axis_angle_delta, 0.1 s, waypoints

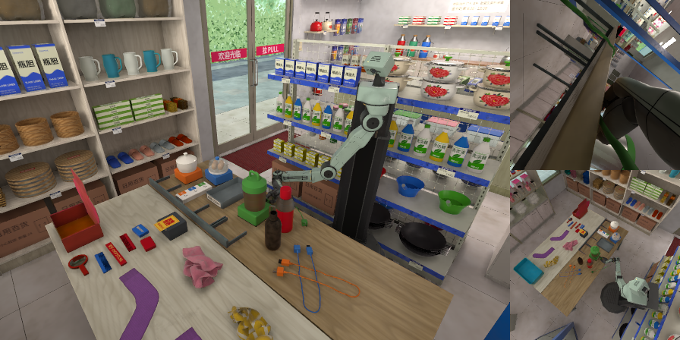R 419 -494 39, 93 -38 -3, 38 92 7, 10, tips 18 37 148, 20 77 150, 8 54 75, -14 52 68. Base. Camera 1729 -18 1043, -80 -34 -49, -39 92 -1

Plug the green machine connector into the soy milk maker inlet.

position: 0.0 0.0 0.2; rotation: 0.55 0.81 -0.21 11.6; gripper: 0.0; thumb: 0.5 2.5 -0.8; index: 0.5 -2.8 -1.0; middle: 0.0 0.0 0.0; ring: 0.0 0.0 0.0
base: 0.0 0.0 0.0
